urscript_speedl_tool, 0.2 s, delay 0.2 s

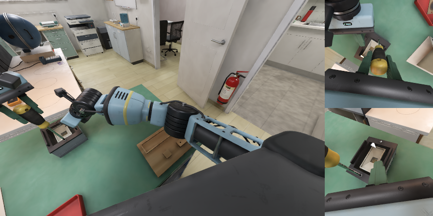R -406 382 282, -77 63 8, 11 0 99, 0. L -420 265 219, 0 100 -1, -38 -1 -93, 33. Base. Head -18 47. Camera 500, 0 73 69, 100 0 0

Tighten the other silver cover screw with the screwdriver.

speedl(in_tool([0.000, 0.000, 0.000, 0.00, 0.00, 0.00]), a=5) # right
rq_move(254) # right
speedl(in_tool([0.000, -0.002, -0.020, -0.02, -0.03, 0.75]), a=5) # left
rq_move(254) # left
set_base([0.000, 0.000, 0.00])
set_head([0.00, 0.00])
